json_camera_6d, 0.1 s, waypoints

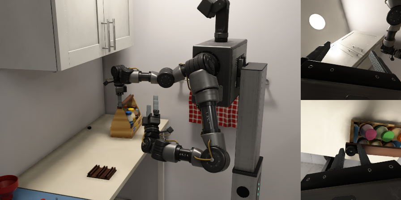R -190 24 2069, 1 96 28, -12 -28 95, 36. L 8 14 1555, 1 -91 40, -26 39 88, 110. Base. Camera 824, -1 -96 -28
{"right": {"position": [-0.190, 0.024, 2.069], "rotation": [-0.992, 0.045, -0.116, -0.124, -0.278, 0.953], "gripper": 0.036}, "left": {"position": [0.008, 0.014, 1.555], "rotation": [0.966, 0.113, 0.233, -0.259, 0.389, 0.884], "gripper": 0.110}, "base": [0.000, 0.000, 0.000]}

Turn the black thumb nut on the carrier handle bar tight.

{"right": {"position": [-0.189, 0.024, 2.070], "rotation": [-0.646, 0.221, -0.731, -0.763, -0.173, 0.622], "gripper": 0.036}, "left": {"position": [0.009, 0.014, 1.555], "rotation": [0.967, 0.111, 0.231, -0.256, 0.391, 0.884], "gripper": 0.110}, "base": [0.000, 0.000, 0.000]}
